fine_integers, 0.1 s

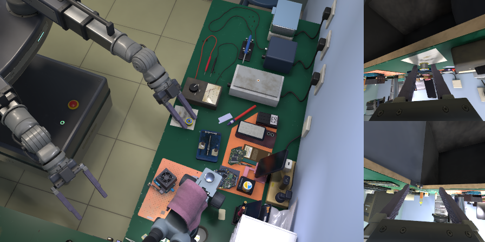R 604 -417 25, 75 -33 -57, 40 92 0, 80. L 764 -52 16, 74 -28 -61, 36 93 0, 36. Camera 936 -665 1157, -15 46 -87, 93 36 3
60418,-41734,2490,4532,21421,-2308,8000,76423,-5200,1646,4015,21961,-2032,3584

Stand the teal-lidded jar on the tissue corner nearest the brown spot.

60407,-41754,2481,4535,21414,-2307,8000,76417,-5237,1878,3995,21795,-2040,3584
